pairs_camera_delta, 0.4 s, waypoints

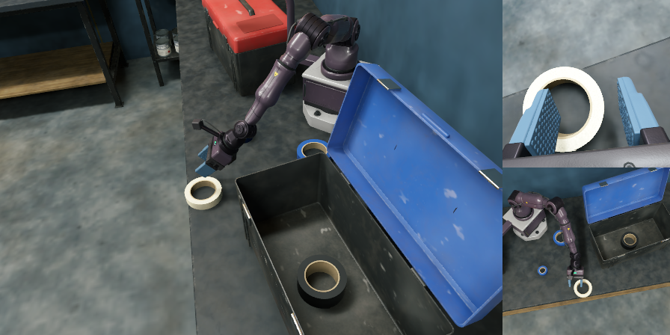R -140 -11 1155, -68 51 53, 3 -70 71, 56. Camera 889, -8 -71 -70

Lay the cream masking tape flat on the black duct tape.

position x=-10 y=+43 z=+47 rotation rx=+0.5 ry=+0.3 rz=-0.4
